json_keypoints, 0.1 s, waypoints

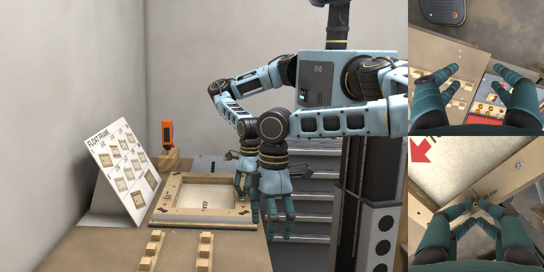R 287 -74 43, 0 0 -100, -79 -62 0, 6, tips 19 -12 131, 19 10 131, -19 7 130, -19 -7 130. L 391 337 136, 0 0 -100, 0 100 0, 59, tips 18 38 131, 19 -38 131, -19 -38 131, -19 38 131. Base. Camera 716 1031 503, -24 -95 -22, -97 24 1
{"right": {"points": [286.2, -74.0, 163.2, 296.8, -66.1, 43.3, 276.5, -81.9, 43.2], "thumb": [18.7, -12.0, 130.8], "index": [18.6, 10.0, 130.7], "middle": [-18.6, 7.5, 129.9], "ring": [-18.6, -7.1, 130.0]}, "left": {"points": [391.3, 337.4, 256.4, 390.8, 376.7, 136.4, 390.8, 297.5, 136.6], "thumb": [18.4, 37.7, 131.3], "index": [18.6, -37.8, 130.9], "middle": [-18.6, -37.9, 130.8], "ring": [-18.6, 37.9, 130.8]}, "base": [0.0, 0.0, 0.000]}

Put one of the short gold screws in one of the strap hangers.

{"right": {"points": [286.2, -74.0, 162.8, 295.5, -67.2, 42.9, 278.2, -80.6, 42.8], "thumb": [18.7, -9.9, 129.9], "index": [18.6, 8.2, 130.1], "middle": [-18.6, 6.0, 129.0], "ring": [-18.6, -5.8, 129.2]}, "left": {"points": [391.0, 338.2, 256.2, 391.5, 377.3, 136.0, 390.5, 297.7, 136.4], "index": [18.6, -38.4, 131.0], "middle": [-18.6, -38.2, 130.8], "ring": [-18.6, 38.2, 130.9]}, "base": [-0.1, 0.4, 0.001]}
